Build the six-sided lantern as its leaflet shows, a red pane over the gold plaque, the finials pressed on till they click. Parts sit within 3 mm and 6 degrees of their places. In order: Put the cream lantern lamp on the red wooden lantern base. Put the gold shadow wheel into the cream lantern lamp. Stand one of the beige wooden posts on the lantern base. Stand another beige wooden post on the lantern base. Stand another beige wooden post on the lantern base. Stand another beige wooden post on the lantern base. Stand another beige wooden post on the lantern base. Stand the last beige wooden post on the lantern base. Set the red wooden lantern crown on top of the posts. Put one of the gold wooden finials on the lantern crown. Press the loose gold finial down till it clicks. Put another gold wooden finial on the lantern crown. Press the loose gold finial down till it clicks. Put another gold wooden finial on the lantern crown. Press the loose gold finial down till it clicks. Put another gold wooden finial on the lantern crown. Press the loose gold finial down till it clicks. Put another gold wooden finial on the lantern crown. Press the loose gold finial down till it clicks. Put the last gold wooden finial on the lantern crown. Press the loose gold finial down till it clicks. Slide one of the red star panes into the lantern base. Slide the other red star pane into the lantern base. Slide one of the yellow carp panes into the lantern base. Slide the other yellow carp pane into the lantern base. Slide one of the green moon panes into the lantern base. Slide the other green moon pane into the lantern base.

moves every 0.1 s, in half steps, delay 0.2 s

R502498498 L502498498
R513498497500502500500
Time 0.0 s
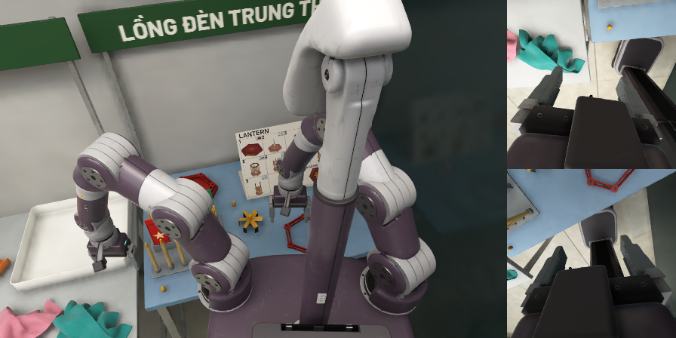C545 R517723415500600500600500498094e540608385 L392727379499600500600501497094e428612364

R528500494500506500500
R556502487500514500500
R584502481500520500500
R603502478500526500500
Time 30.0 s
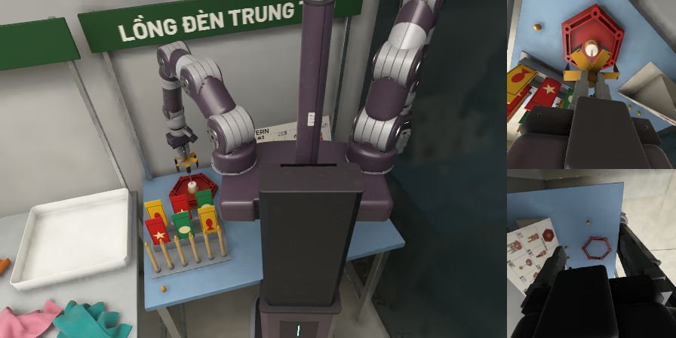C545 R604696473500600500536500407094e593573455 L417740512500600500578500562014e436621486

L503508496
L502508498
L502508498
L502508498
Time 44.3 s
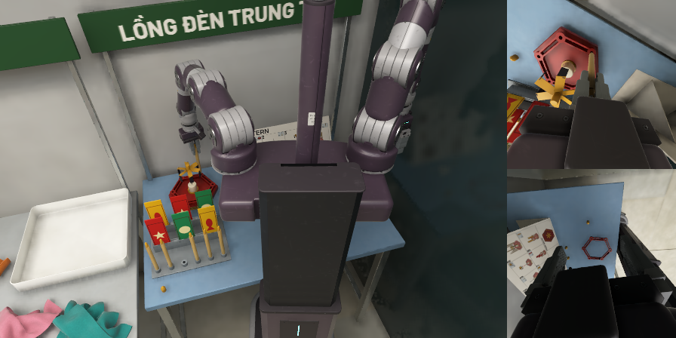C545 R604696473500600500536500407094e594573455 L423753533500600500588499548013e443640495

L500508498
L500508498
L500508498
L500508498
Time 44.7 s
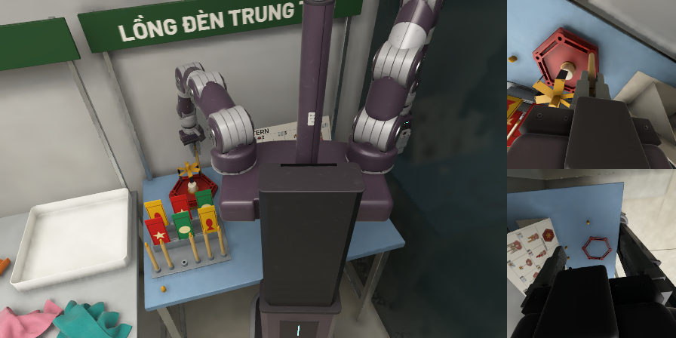C545 R604696473500600500536500407094e594573455 L423755533501600500588499548013e443642495

L500508498
L500510498
L500508498
L500498498
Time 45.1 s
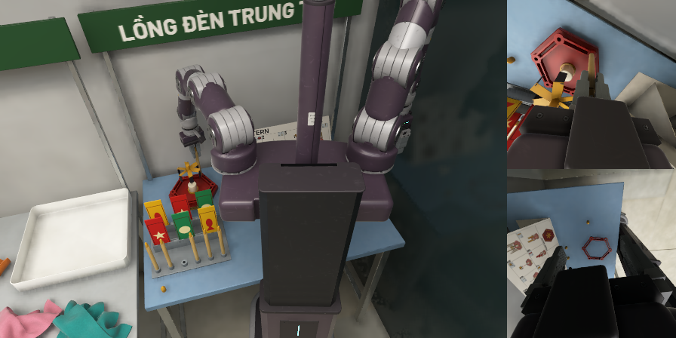C545 R604696473500600500536500407094e594573455 L423757533500600500588499548013e443644495

hold
L500498498
hold
hold
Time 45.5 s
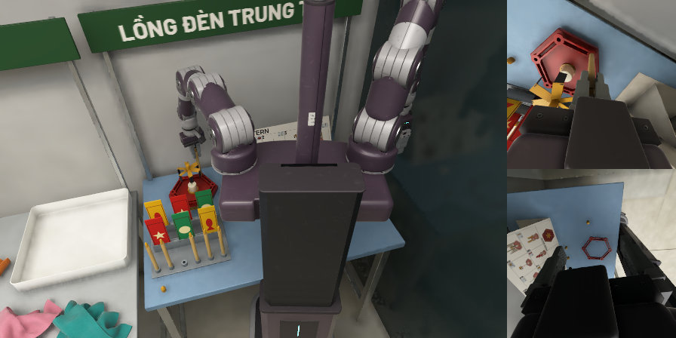C545 R604697473500600500536500407094e594573455 L423757533500600500588499548013e443644495

hold
L500498498500500500519
hold
hold
hold
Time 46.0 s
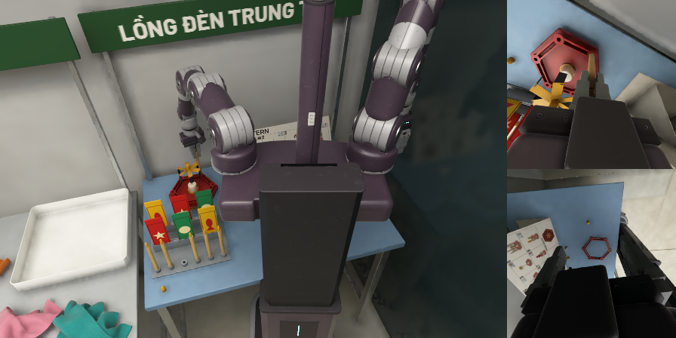C545 R604696473500600500536500407094e594573455 L423757533500600500588499548025e443644495

hold
hold
L502482498
L502464498
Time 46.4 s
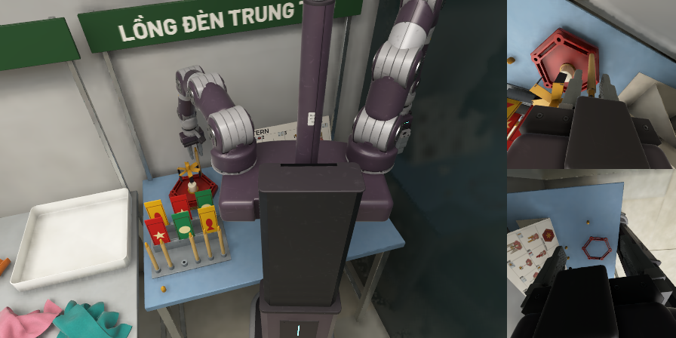C545 R604696473500600500536500407094e594573455 L423757533500600500588499548032e443644495

L501446496
L501436494
L500446490
L498462481500498500504
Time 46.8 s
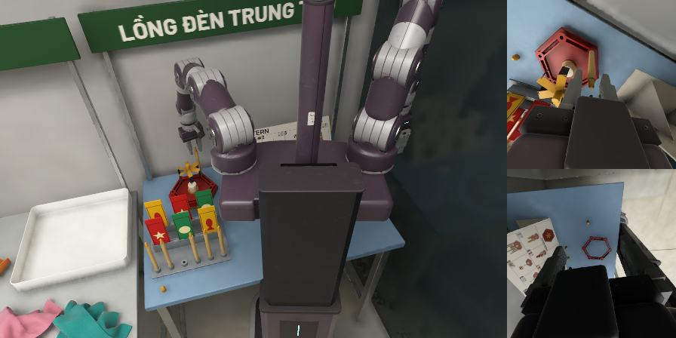C545 R604696473500600500536500407094e594573455 L423747533500600501588499548032e443634495

L496476452498492500500
L494486423498488500500
L489492404500486500500
L489494396500484500500
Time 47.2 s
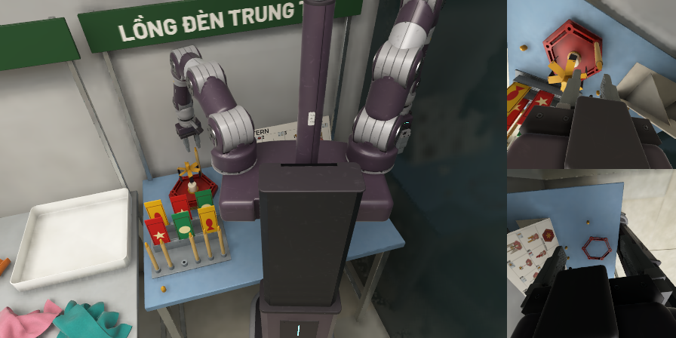C545 R604697473500600500536500407094e593573455 L422741524500600500585500552036e441625491

L490494392498482500500
L490494392498480500500
L490494392498476500500
L489494394498474500500
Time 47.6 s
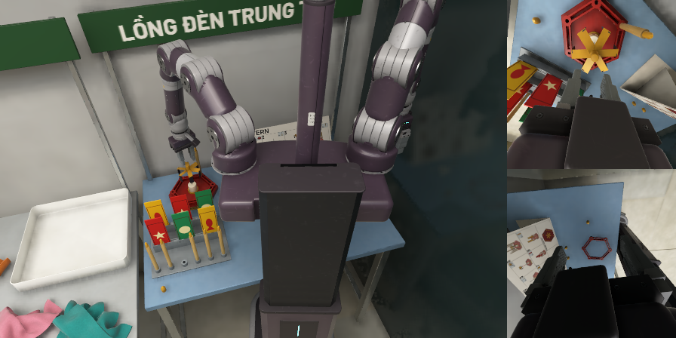C545 R604696473500600500536500407094e594573455 L419740501500600501578499563036e435617481

L487492393498472500500
L488490391500470502500
L489490394500468502500
Re500498500 L489490394498466500500e471488424
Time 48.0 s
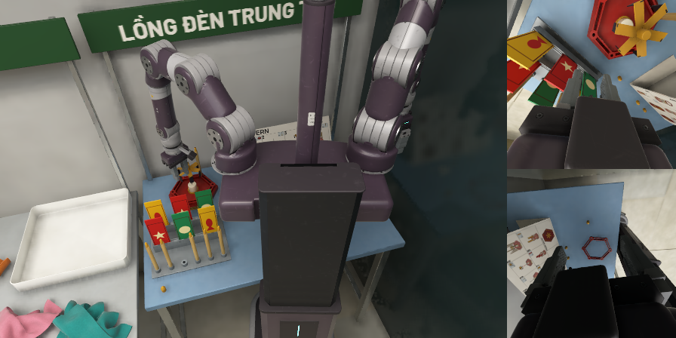C545 R604697473500600500536500407094e594573455 L417739481500600501565499576036e429614472

Re500500502 L489494394498464498500e479494414
Re500500502 L487500393500462500500e486500409
Re500500502 L487504393500460500500e489506408
Re500500502 L489508396500458500500e490508408
